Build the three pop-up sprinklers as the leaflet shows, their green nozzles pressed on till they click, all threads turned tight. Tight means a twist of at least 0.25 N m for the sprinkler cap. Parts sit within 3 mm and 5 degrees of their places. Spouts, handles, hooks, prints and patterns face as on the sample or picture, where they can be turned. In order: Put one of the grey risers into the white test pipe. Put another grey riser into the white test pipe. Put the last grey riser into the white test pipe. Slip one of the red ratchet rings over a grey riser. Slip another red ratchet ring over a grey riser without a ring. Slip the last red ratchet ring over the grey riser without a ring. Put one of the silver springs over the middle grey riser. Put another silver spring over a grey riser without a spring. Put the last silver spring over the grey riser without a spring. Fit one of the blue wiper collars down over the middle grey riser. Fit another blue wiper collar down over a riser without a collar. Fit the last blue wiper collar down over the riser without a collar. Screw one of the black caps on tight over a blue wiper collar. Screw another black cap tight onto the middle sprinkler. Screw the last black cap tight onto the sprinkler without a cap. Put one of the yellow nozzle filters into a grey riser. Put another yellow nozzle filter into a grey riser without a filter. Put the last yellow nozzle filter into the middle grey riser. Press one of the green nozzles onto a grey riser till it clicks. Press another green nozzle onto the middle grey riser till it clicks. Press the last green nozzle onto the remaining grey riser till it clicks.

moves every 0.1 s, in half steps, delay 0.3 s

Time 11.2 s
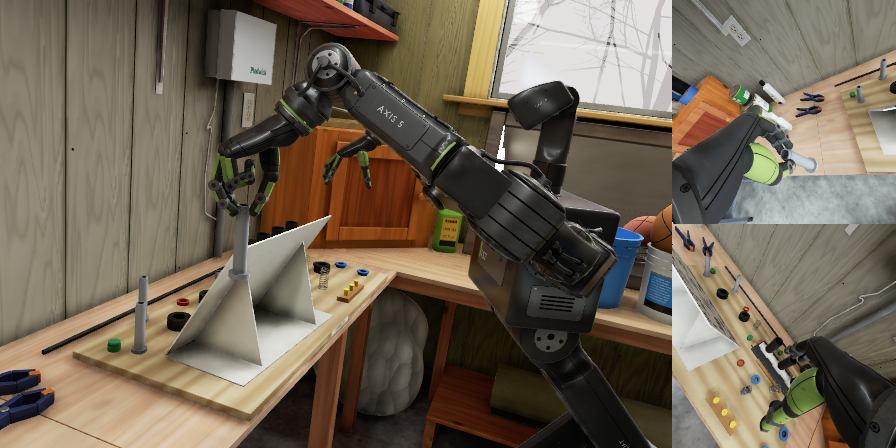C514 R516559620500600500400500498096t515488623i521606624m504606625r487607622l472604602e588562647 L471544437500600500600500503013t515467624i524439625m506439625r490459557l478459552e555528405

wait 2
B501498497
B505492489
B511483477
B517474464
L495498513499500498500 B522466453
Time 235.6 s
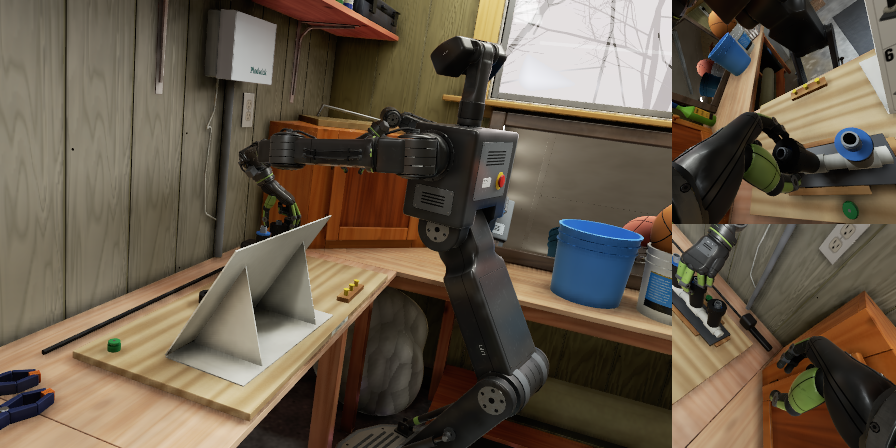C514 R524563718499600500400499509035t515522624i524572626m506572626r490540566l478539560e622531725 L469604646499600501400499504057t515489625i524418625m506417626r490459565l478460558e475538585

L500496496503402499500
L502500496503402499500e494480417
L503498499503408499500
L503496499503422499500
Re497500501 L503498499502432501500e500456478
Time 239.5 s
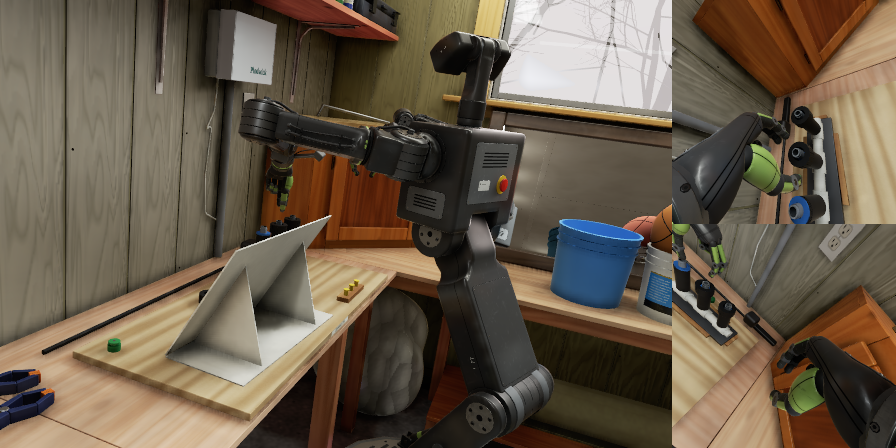C514 R534562704499600501402499522035t515522624i524572626m506572626r490540566l478539560e631530702 L470586639501600499509499400057t515489625i524418625m506417626r490460566l478461560e461520542

B483539464
B488527475
B494515486
hold
hold
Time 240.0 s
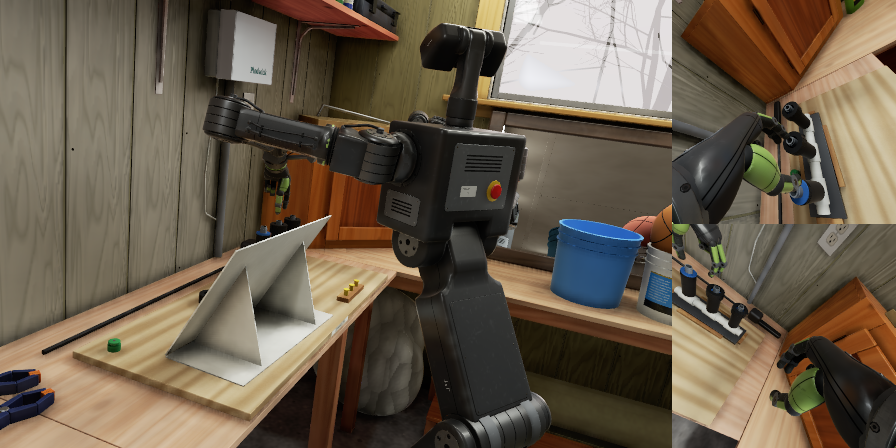C514 R543562685500600501407500538035t515522624i524572626m506572626r490540566l478539560e639531666 L469586632501600499492499400057t515489625i524418625m506417626r490460566l478461560e445520539

hold
hold
hold
hold
hold
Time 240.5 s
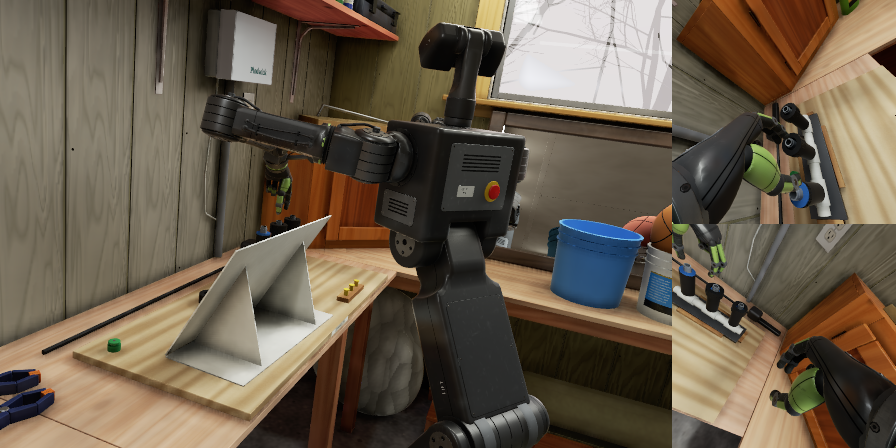C514 R544563686500600500408500539035t515522624i524572626m506572626r490540566l478539560e639531661 L470586633501600498491499400057t515489625i524418625m506417626r490460566l478461560e442520539

hold
hold
hold
L488496474500492500500t500502500i500497500m500498500
L471498449500482500500
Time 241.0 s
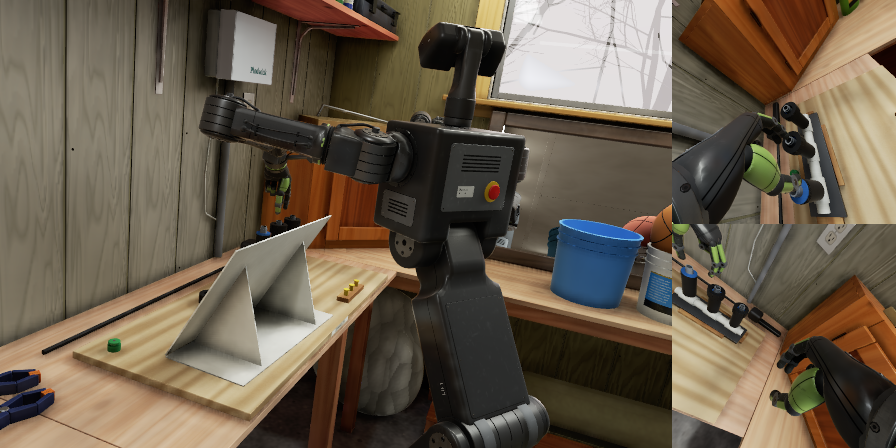C514 R544563684500600501408499539035t515522624i524572626m506572626r490540566l478539560e639531661 L470586632501600499491499400057t515489625i524418625m506417626r490460566l478461560e442520538

L454508426500472500500
L446520415500466500500
L443532410500462500500
L444538413500462500500
L446542413500462500500
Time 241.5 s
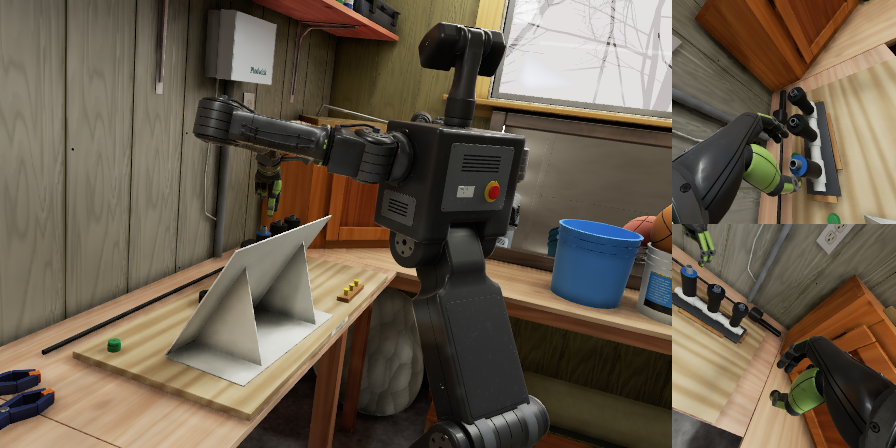C514 R544563684500600501408499539035t515522624i524572626m506572626r490540566l478539560e639531661 L463588621501600499507499400061t515491625i524415625m506415625r490460566l478461560e441521528

L448544415500464500500
L450550418500464502500
L451556422500462502500
L453562426500462500500
L458570431498464500500
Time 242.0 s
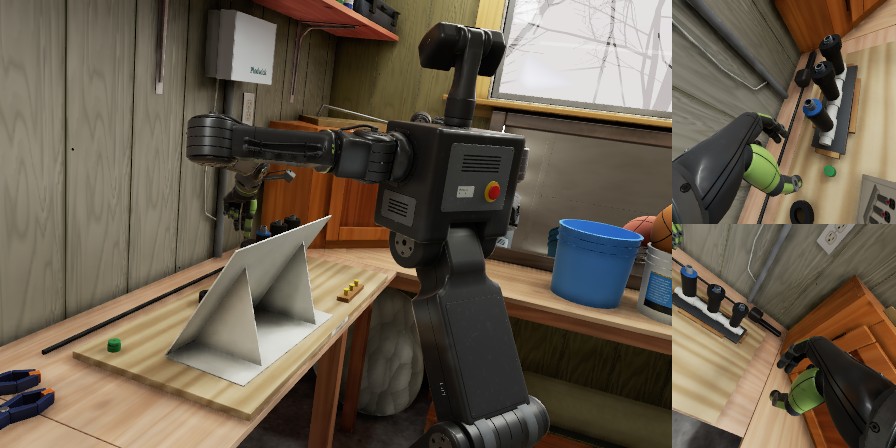C514 R544563684500600501408499539035t515522624i524572626m506572626r490540566l478539560e639531661 L448599597501600500541499409061t515491625i524415625m506415625r490460566l478461560e444529504

L463580438498464500500
L469584451500464500500e494510511
L483578467500470500500e488508528
L494562485500478502500
L499534494500488502500
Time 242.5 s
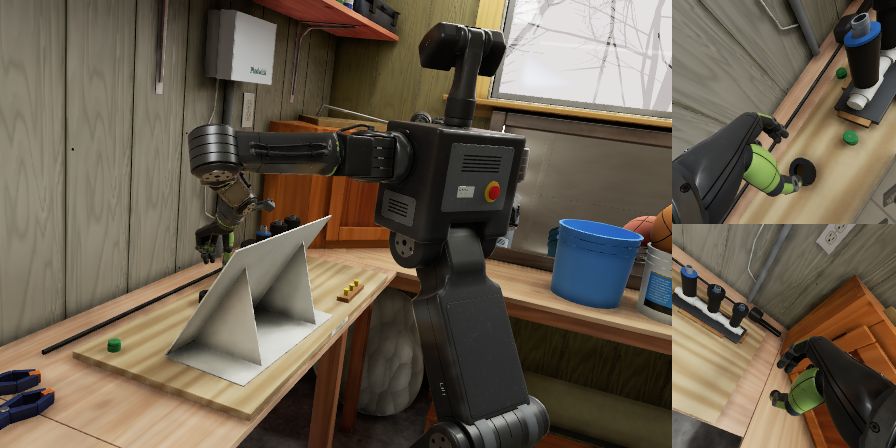C514 R544563684500600501408500539035t515522624i524572626m506572626r490540566l478539560e639531661 L436619579502600499570498429061t515491625i524415625m506415625r490460566l478461560e448533494

L502510498
hold
hold
hold
hold
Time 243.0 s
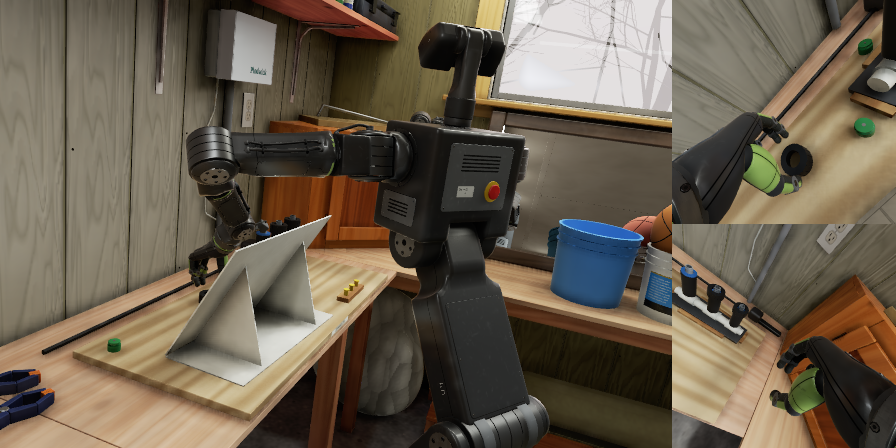C514 R544563684500600501408500539035t515522624i524572626m506572626r490540566l478539560e639531661 L434630575501600499579499439061t515491625i524415625m506415625r490460566l478461560e446535500

hold
L500496500
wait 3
L505506497
L505514497
L505520497
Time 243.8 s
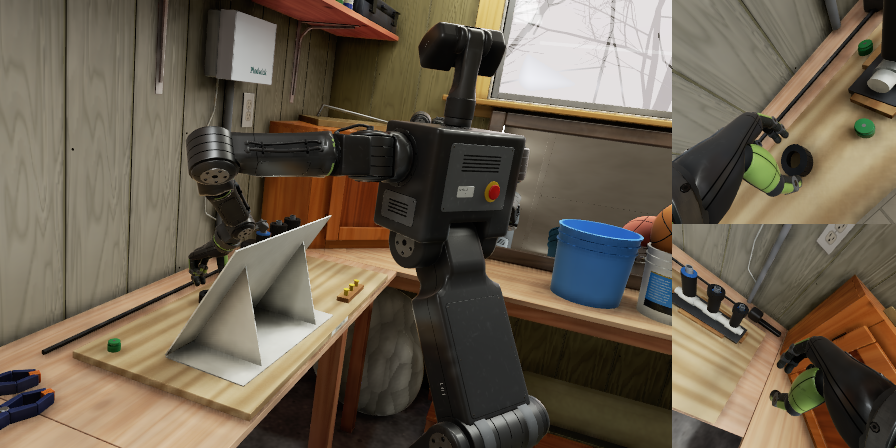C514 R544563684500600501408500539035t515522624i524572626m506572626r490540566l478539560e639531661 L434630575501600499579499439061t515491625i524415625m506415625r490460566l478461560e446535500

L504524499
L502520500
L500514500
L502506498
hold
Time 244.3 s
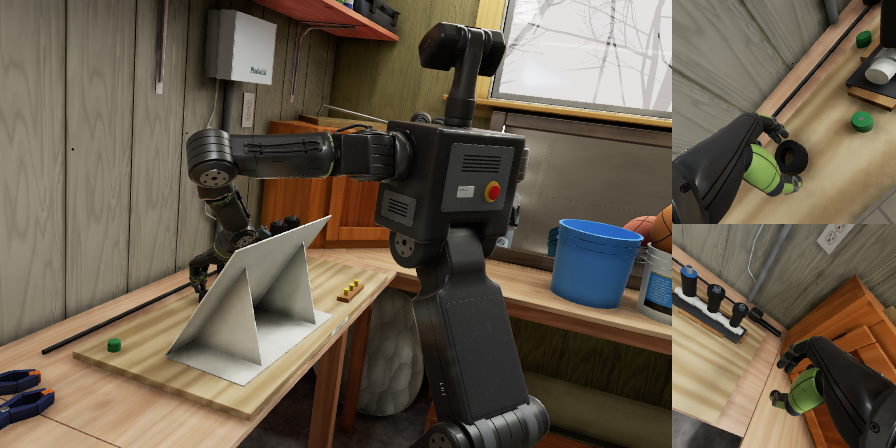C514 R544563684500600501408500539035t515522624i524572626m506572626r490540566l478539560e639531661 L434635575501600499579499439061t515491625i524415625m506415625r490460566l478461560e445537502

hold
Lt500494500i500506500m500506500
Lt500499500i500501500m500501500
Lt500493500i499503500m500503500r500500499l501500499
Lt500496500i500505500m500505500r500500501l501500500
Li500505500
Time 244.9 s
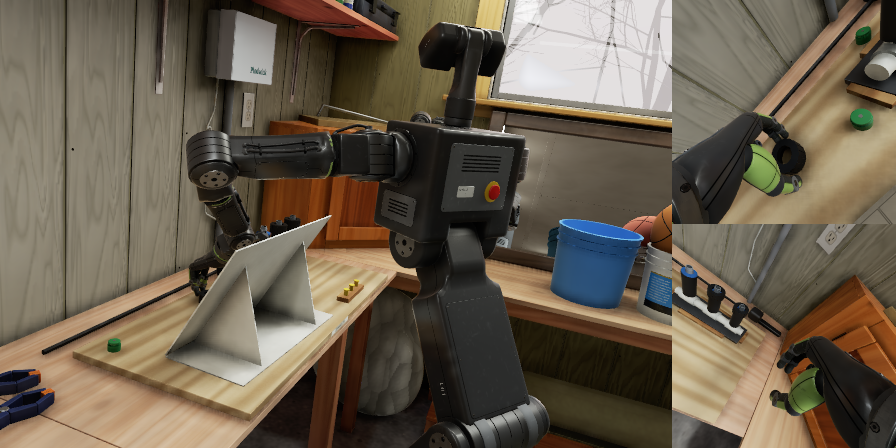C514 R544563684500600501408500539035t515522624i524572626m506572626r490540566l478539560e639531661 L434637575501600499579499439059t515490625i524416626m506416626r490460566l478461560e445537503

Lt500496500i500505500m500505500r500500501
Lt500499500i500501500m500501500
Lt500493499i500503500m500503499r500500499l500500499
Lt500487498i499506499m500506498r500500497l500500497
Lt501484497i499508499m500508498l501500497
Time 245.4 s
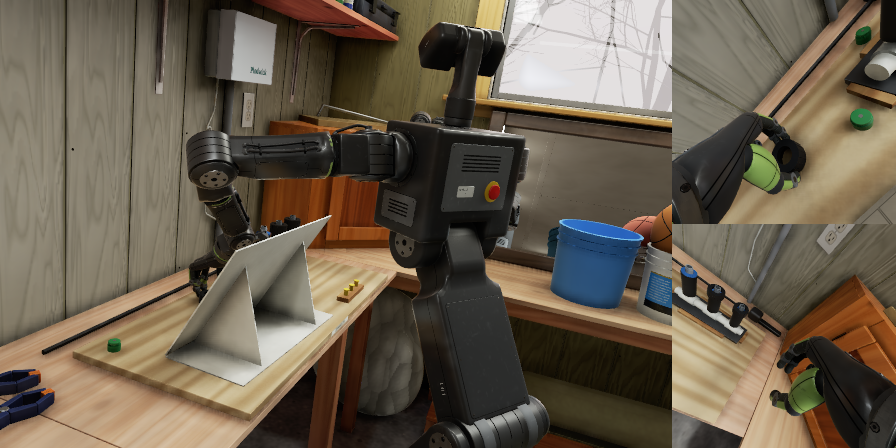C514 R544563684500600501408500539035t515522624i524572626m506572626r490540566l478539560e639531661 L434637575501600499579499439048t515485625i524423626m506422626r490460566l479461560e445537503

Lr500500497
Lt501484497i499509499m500510498r500500497l501499497
hold
Lm500509498r500500497l500500498
Lr500500497l500500498
R501500496t500505500i500495500m500495500 L502494500
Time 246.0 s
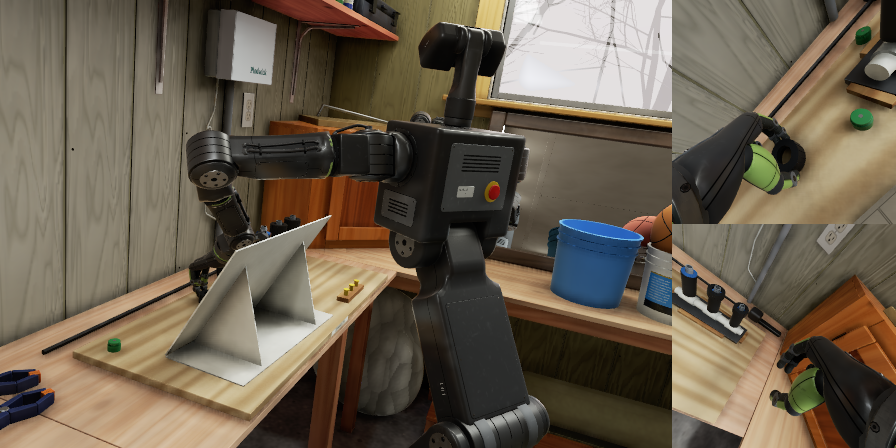C514 R544563684500600501408500539035t515522624i524572626m506572626r490540566l478539560e639531661 L434637575501600499579499439045t515483624i524423626m506423625r490460562l479461556e445537503

R497508477t500504499i499497499m500497499r500500499l501500499 L502480502
R492520456t500504500i500496500m500496500r500500501l501500500 L503460505r500499498l500499498
R487536437t500503499m500498499r500500499 L510442514
R483550425t500501500m500499500r500500501 L516432527
R480558418t500503499i499498499m500498499r500500499l500500499 L523428538r500499499l500499499
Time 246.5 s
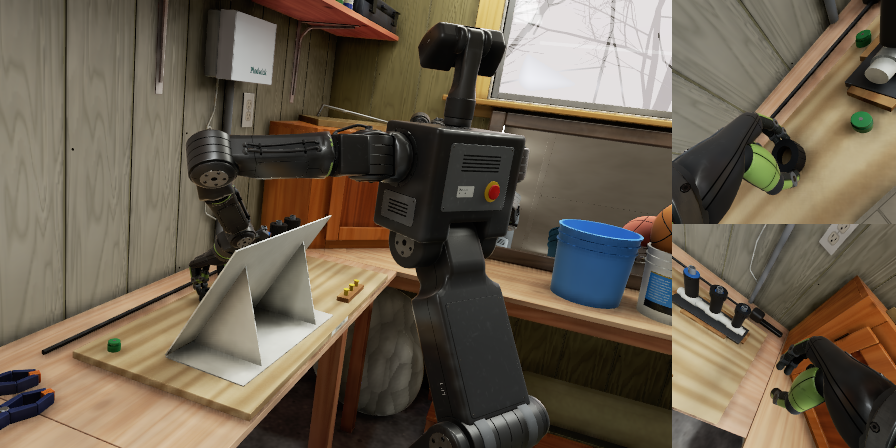C514 R543564681500600501408500539027t515526624i524568625m506568625r490540566l479539559e639531661 L434634576501600499579499439045t515484624i524424626m506423625r490460559l479460553e445537502

R480560420t500499501i499500500m500500501r500500501l500501500 L526430544
R479562422i500501500 L529434551
R481564422l500500501 L530438553r499498499e486482540
R481562422 L532440553
R483562423m500500499 L532440555
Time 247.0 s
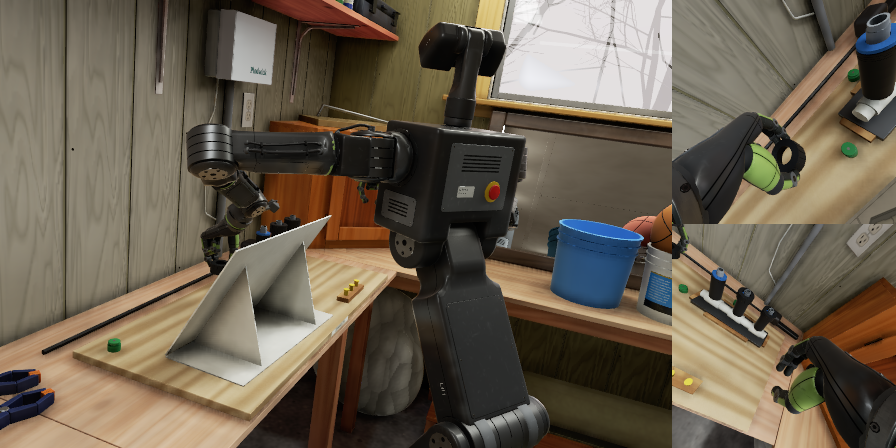C514 R537579661500600501408500539024t515528624i523566625m506567625r490540566l479539559e636537661 L439616585501600499579499439045t515484624i524424626m506423625r490459556l478459551e445533501

R483564423r500500499e455542501 L534444556
R481564422 L534446558
R483564425 L535448560
R483564425 L537452562e497474574
R483564425 L537456564
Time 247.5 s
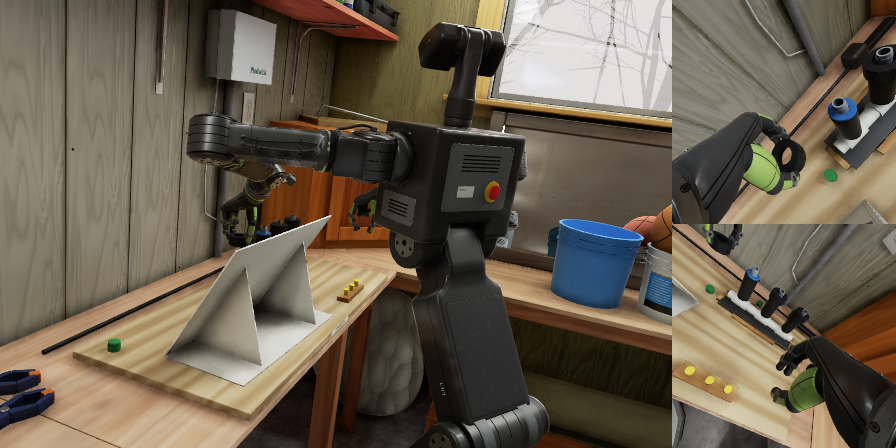C514 R532597640500600501408500539026t515527625i524567625m506567625r490540566l479539560e626547662 L448601600501600499579499438045t515484624i524424626m506423625r490457556l478459551e442529514

R483566425 L539464565
R483568427 L537488562
R484566431 L532510553
R489558442e464548470 L520530531
R492546458e475532478 L506536511e503514519
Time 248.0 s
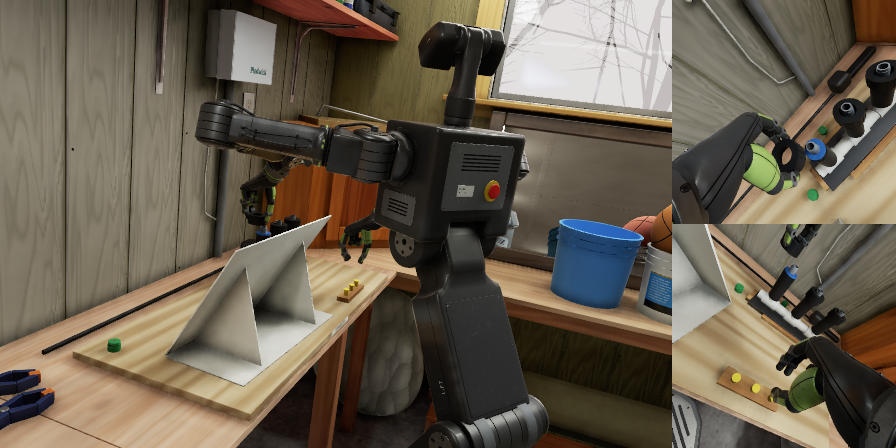C514 R526615620500600500408500539026t515527625i524567625m506567625r490540566l479539560e612564658 L457590617501600499579499438045t515484624i524424626m506423625r490457556l478459551e441524534

R497524477 L500524500
R501506492
hold
L502498498
hold
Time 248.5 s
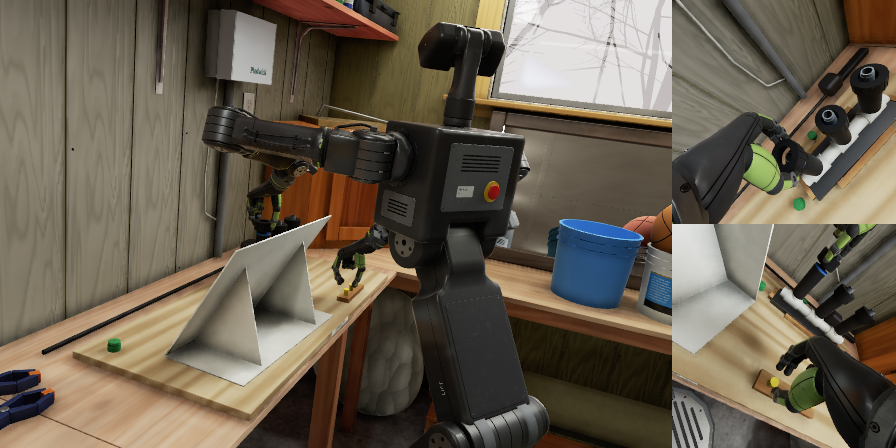C514 R524627609500600501408500539026t515527625i524567625m506567625r490540566l479539560e604576650 L460597623501600499579499438045t515484624i524424626m506423625r490457556l478459551e443526544

hold
R502498502
R504498503 L504498499
hold
hold
hold
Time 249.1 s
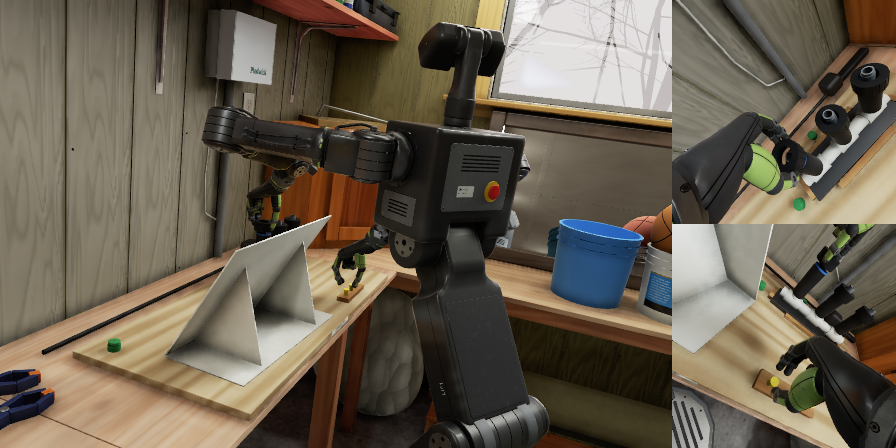C514 R524628609500600500408500539026t515527625i524567625m506567625r490540566l479539560e604576650 L460597623501600499579499438045t515484624i524424626m506423625r490457556l478459551e443526544

L502498498
L504502499
L504504501
L504504501
L502504498
L502506498
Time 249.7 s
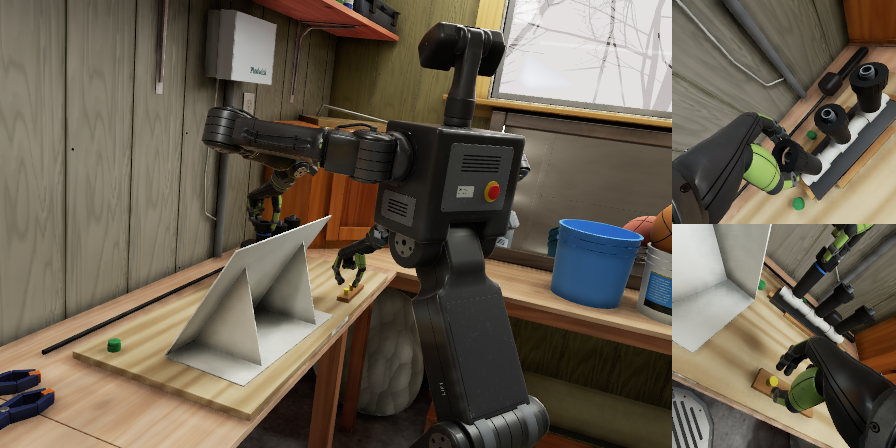C514 R524628609500600500408500539026t515527625i524567625m506567625r490540566l479539560e605575651 L460598623501600499579499438045t515484624i524424626m506423625r490457556l478459551e443527544

L502506498
L502506498
L502508498
L502508500
L504508501
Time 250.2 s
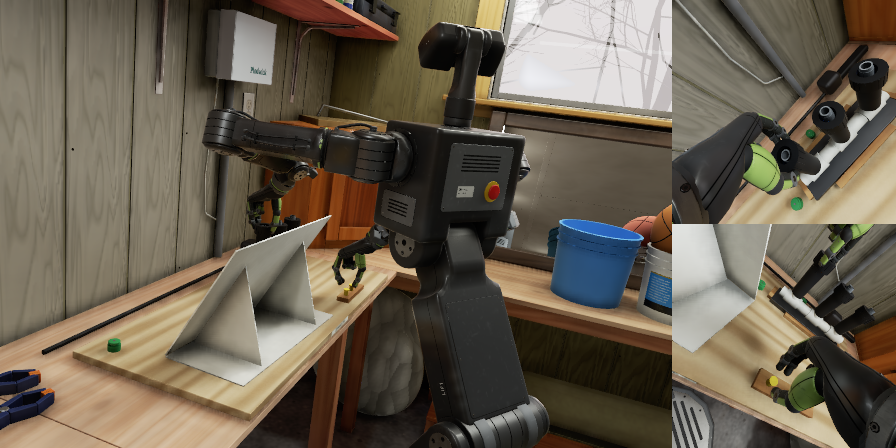C514 R524628609500600500408500539026t515527625i524567625m506567625r490540566l479539560e605575650 L460600623501600499579499438045t515484624i524424626m506423625r490457556l478459551e443528545

L504508499
L502498498
hold
hold
hold
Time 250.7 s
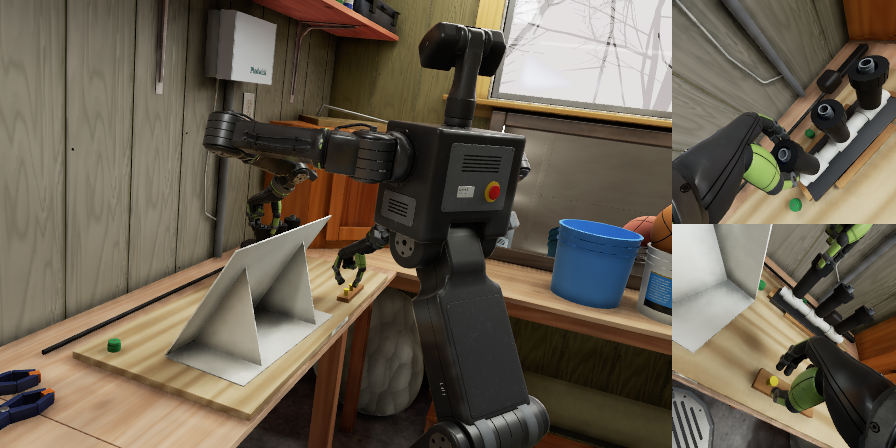C514 R524627609500600501408500539026t515527625i524567625m506567625r490540566l479539560e605575651 L460602623500600499579499438045t515484624i523424626m506423625r490457556l478459551e443529545

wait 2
L504498499498544500500
L504498499498586500500
L503498496500594500500e491484438
L505500497500586500500e497470465
L504500499500578500500
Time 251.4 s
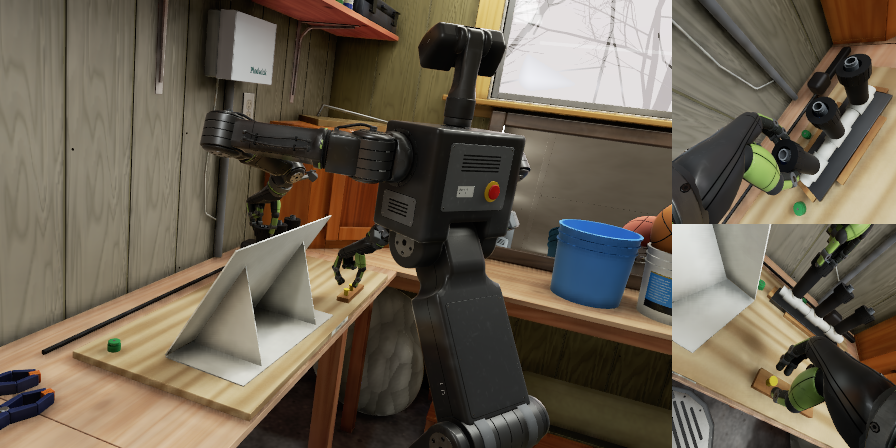C514 R524628610500600500408500539026t515527625i524567625m506567625r490540566l479539560e605575651 L460601623501600498564498423045t515484624i523424626m506423625r490457556l478459551e442528542

L504500499500566500500
L502498498500556500500
L502498498500554500500
L502500498500554502500e501502508
L502498498500556502500
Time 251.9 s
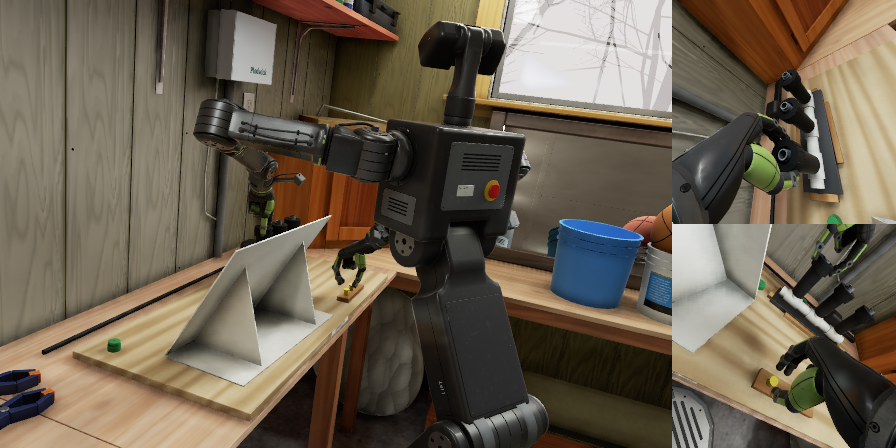C514 R524628609500600500408500539026t515527625i524567625m506567625r490540566l479539560e605575650 L460601623500600498497498400045t515484624i523424626m506423625r490457556l478459551e441523532

L502498498498560502500t499484497i500508498
L502498498498562500500
L502498498500574500500
L502498498500590500500e509528558
L502498498500600502500
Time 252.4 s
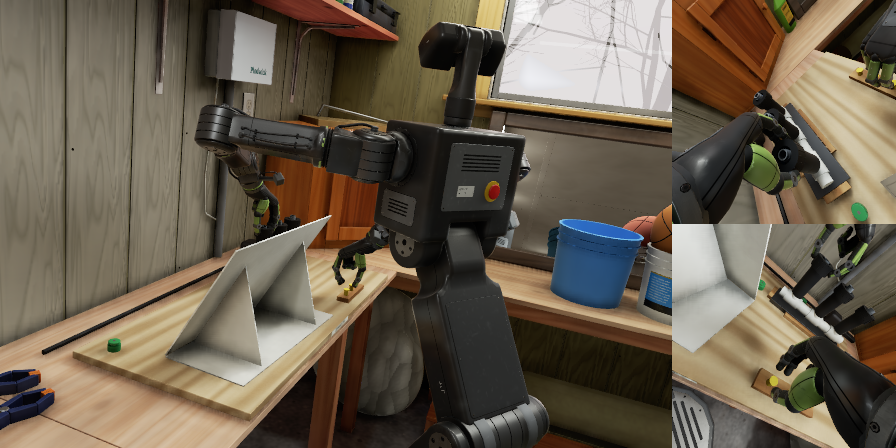C514 R524627609500600500408500539026t515527625i524567625m506567625r490540566l479539560e605575650 L460601623499600499447498415045t516484624i524424625m506423625r490457556l478459551e441526534

L502498500500606502500
L502498498500608502500e533510600
L502498498500608502500
L502498500497608504500
L502498500497606504500e552500587
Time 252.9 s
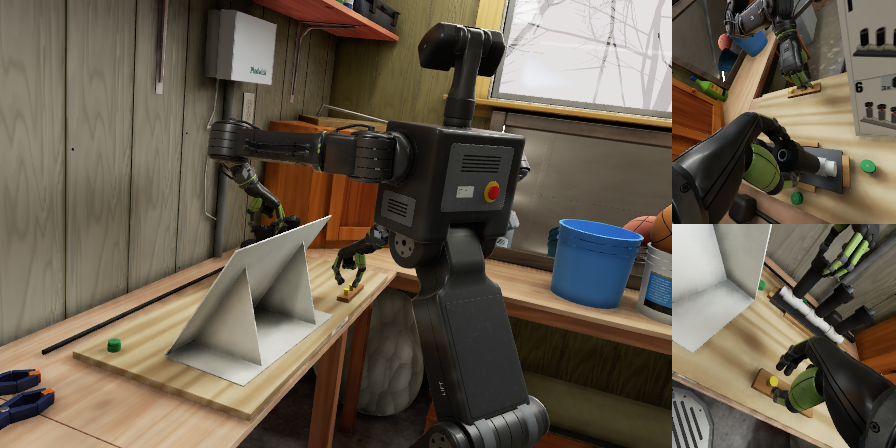C514 R524627609500600501408500539026t515527625i524567625m506567625r490540566l479539560e605575651 L460602623499600500401499486045t515484624i524424625m506423625r490457556l478459551e445534550

L502498500499608504500
L500498500499608504500
L500498500500580502500e529492539
L502498500500538502500
hold
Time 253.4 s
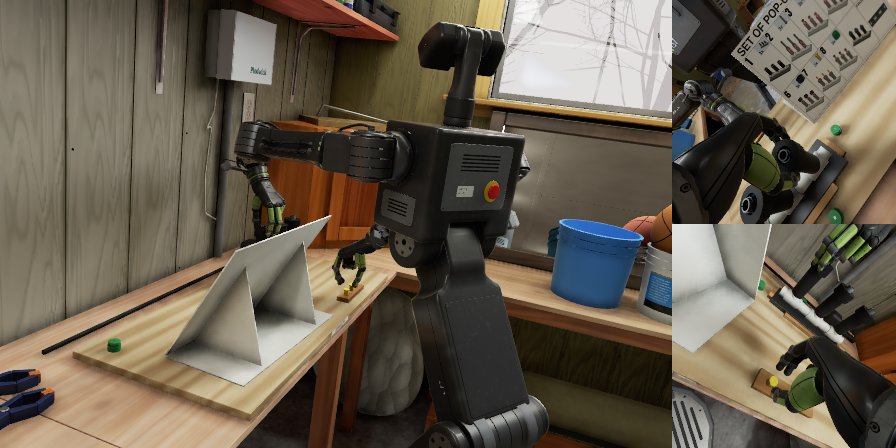C514 R524627609500600500408500539026t515527625i524567625m506567625r490540566l479539560e604575650 L460602623500600502434499575045t516484624i524424625m506424625r490457556l478459551e456534573

hold
Li499507499
Lt499492499i500503499m500504499
Lt500501500i500499500m500499500
Lt500503500i500498500m500498500
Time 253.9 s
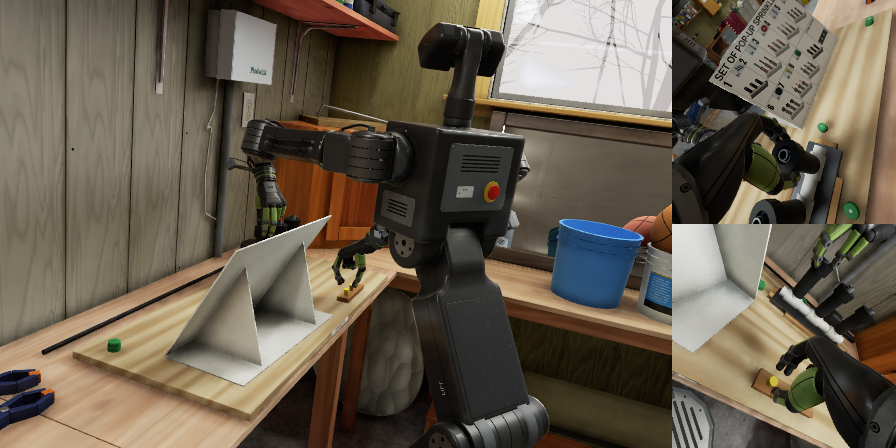C514 R524627609500600500408500539026t515527625i524567625m506567625r490540566l479539560e605576650 L460602623501600501456499590045t516484624i524424625m506423625r490457556l478459551e459533577

L502498498500490502500t500504500i500496500m500496500
L502498498500452502500t500504500m500496500
L501498496502414500500t500503500e473508468
L499498496502396500500t499501500i500498500r500501502l500501501
L501496496502392500500r500502506l501502505
L503498496502390498500i499499501r500501504l500501504e452500414
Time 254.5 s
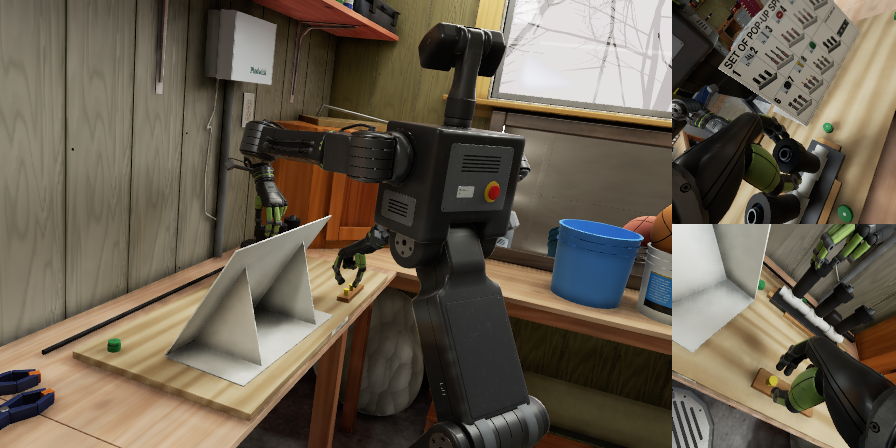C514 R524628610500600500408500539026t515527625i524567625m506567625r490540566l479539560e605576651 L460602624499600501436499577054t516488624i524419625m506418625r490457556l478459551e458534576

L502498498502390498500r500503504l501501506
L502496498502388498500r500501505e462488405
L502496498502390498500l501501504
L504496499502398500500r500499503l500500502
L504498499502408500500e485476437
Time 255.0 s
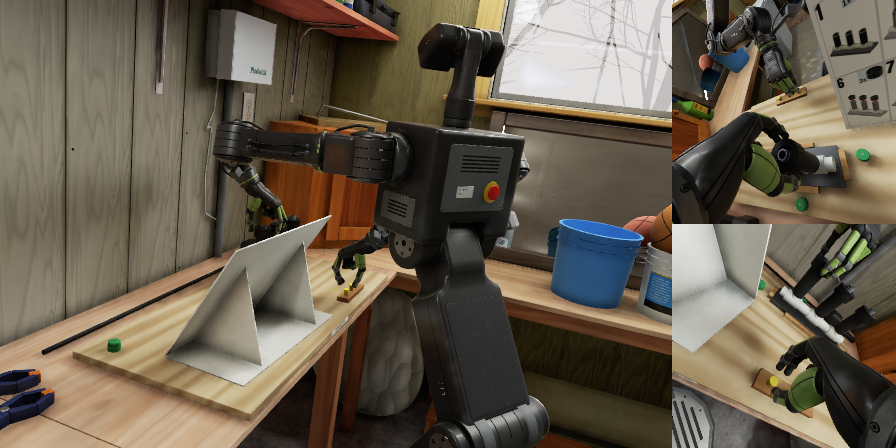C514 R524628609500600500408500539026t515527625i524567625m506567625r490540566l479539560e605576651 L460602623498600500401498486056t515489624i524418626m506418625r490460562l478461557e446534555

L504498501502420500500r500500501e494462457
L504498501502436500500
L504496501502446498500e501460490
L502496498500448498500
L502498498500450500500e504468503
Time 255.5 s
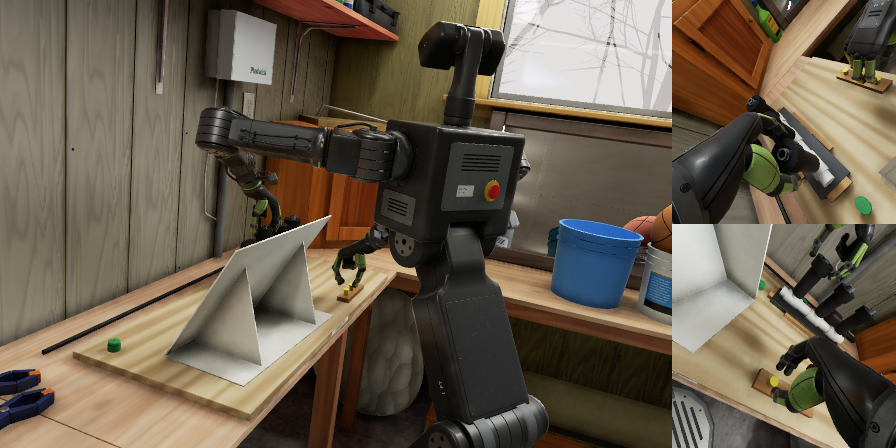C514 R524628609500600500408500539026t515527625i524567625m506567625r490540566l479539560e605575650 L460602623498600499446498416056t515489624i524418626m506418625r490460566l478461559e441527536

L504498499500450500500e500494498
L504498499500450500500e497516491
L502498500500450500500e496534489
L502498500500448500500
L502498500502436500500
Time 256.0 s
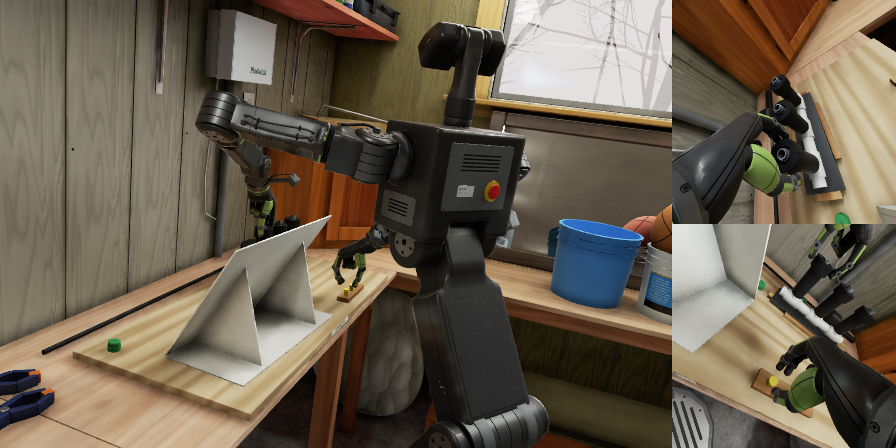C514 R524627609500600500408500539026t515527625i524567625m506567625r490540566l479539560e605575650 L461602623500600498491498400056t515489624i524418626m506418625r490460566l478461559e442519534

L502496502502420500500
L502496502502406500500
L502496502502396500500
L502498502500392498500e521512590
L502498500500390498500
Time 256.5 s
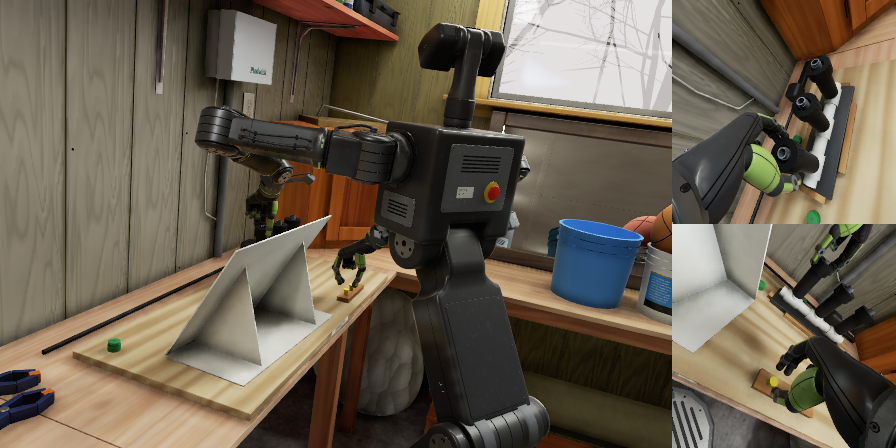C514 R524627609500600501408500539026t515527625i524567625m506567625r490540566l479539560e605576651 L460602623501600498550498413056t515489624i524418626m506418625r490460566l478461559e441526535

L502498498500388500500e534516594
L502500498498388500500
L502498498498390500500e539520577
L503500496498390498500e540494571
Re500498502 L502498498500390498500t500495500i500504500m500505500e542466569
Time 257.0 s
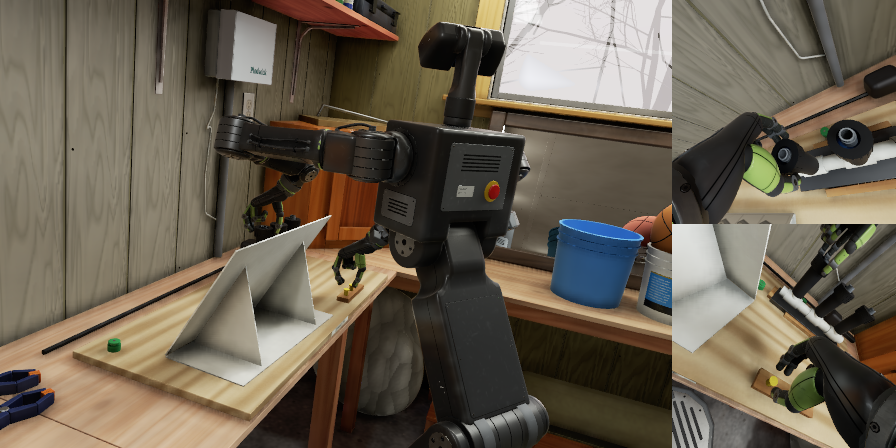C514 R524628610500600500408500539026t515527625i524567625m506567625r490540566l479539560e605575650 L460602623501600501600499497056t515489624i524418626m506418625r490460566l478461559e447531557

Re500502502 L502496500500390500500e543458563
L502496500500406500500t500495500i500505500m500505500e539466550
L502494498500450500500t500496500i500505500m500501500
L502496498500504500500t500499500i500501500
L502498498500558500500t501494499i499504499m500504499r500500499l501500499
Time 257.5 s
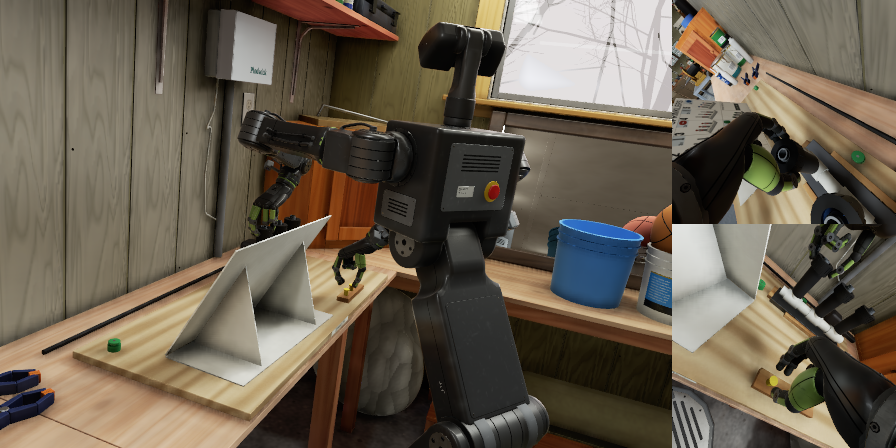C514 R524628610500600500408500539026t515527625i524567625m506567625r490540566l479539560e605575651 L460602623501600501555499584049t515485624i524421626m506421625r490460566l478461559e457528575

L502498498500594500500t501488498i499507498m500507498r500500497l501500497e484470475
L502498498500608500500t500485498i499508499m500508498
L502496498500610502500r500500497l501500497
L502496500500610502500t499484497i500508499m500508498r500500497l501500498
L502498500500610502500l501500498
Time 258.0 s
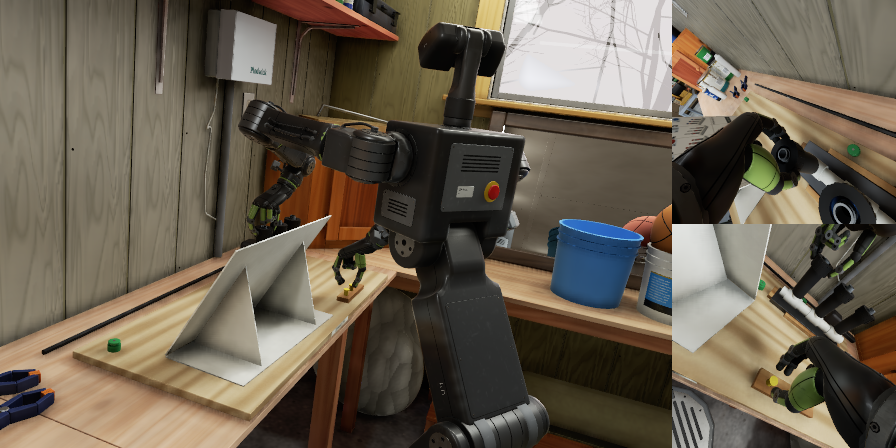C514 R524628609500600500408500539026t515527625i524567625m506567625r490540566l479539560e605575650 L460602623502600501581498559046t516483624i523423625m506422625r490460564l479461558e458522575

L502498498500610500500t500485498r500500497l500500498
L502496498500610500500e459504407
L502498498500610502500i499508499r500499497l500500498e462520401
L502498498500608502500
L502498498500602502500
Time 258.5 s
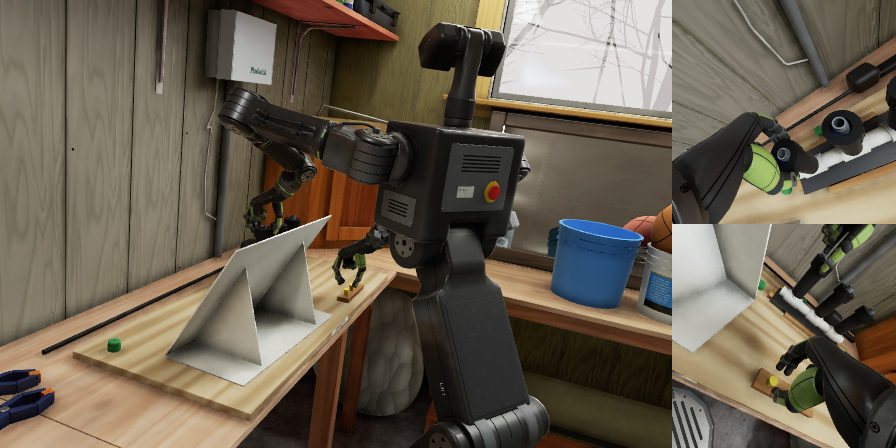C514 R524627609500600500408500539026t515527625i524567625m506567625r490540566l479539560e605575651 L460602623502600499592498460045t515483624i524423625m506422625r490460560l479461554e449517558

L502498498500594502500r500499498l500499499
L502498498500574500500
L502498500500554500500
L502498500500546500500r499498499l500499499
L502496498500544500500
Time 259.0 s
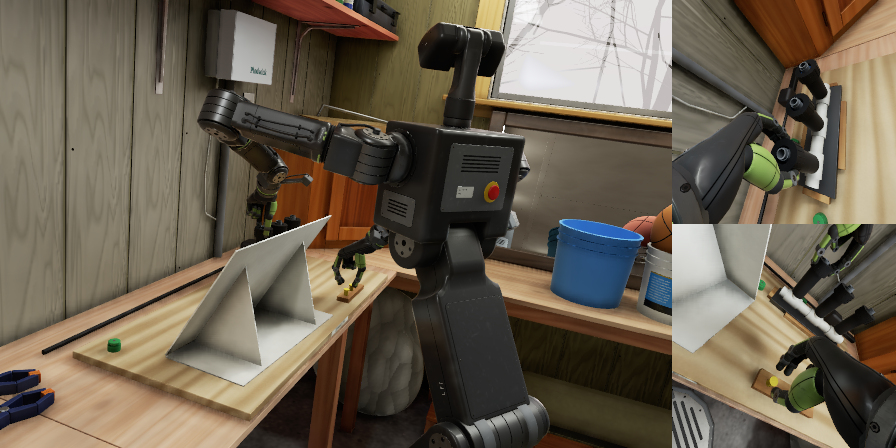C514 R524627609500600500408500539026t515527625i524567625m506567625r490540566l479539560e605575651 L460602623500600498522498402045t515483624i524423625m506422625r490459557l479460552e442518537

L502496500500542500500e498504498
L502498500500544502500e490540484
L502498498502548500500
L502498498500550500500e492564489
L502498500500550500500
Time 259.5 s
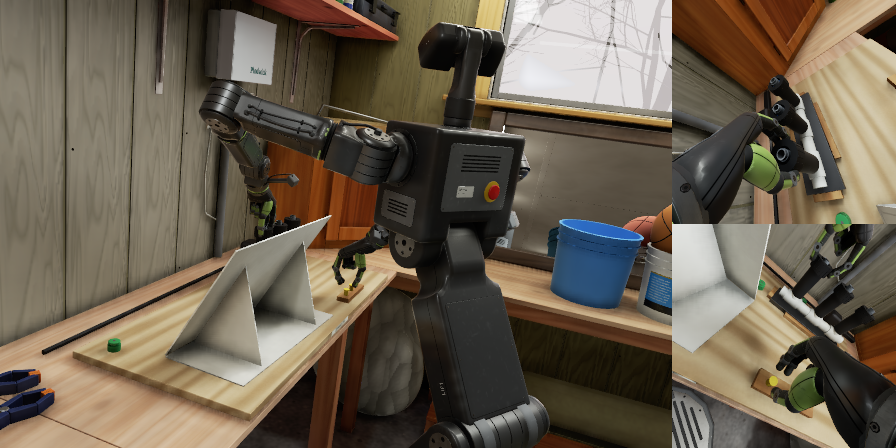C514 R524627610500600500408500539026t515527625i524567625m506567625r490540566l479539560e605575651 L460602623500600498480498402045t515483625i524424625m506423625r490457556l478459551e443514537

L502498498500558500500
L502496498500576502500
L502498498500590500500e510530556
L502498500502600500500
L502496500502608502500e527520591
